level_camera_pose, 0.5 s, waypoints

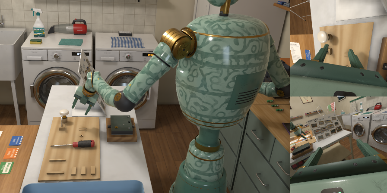R 376 714 1834, -93 14 35, 35 1 94, 110. L -284 805 1563, -38 90 22, 91 41 -10, 64. Base. Camera 910, 3 41 91, 100 -6 0
R594679708407514535535501594110 L429701641462590522591541490064 B500500500

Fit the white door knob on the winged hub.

R594679709 L414701646468590528587517546064
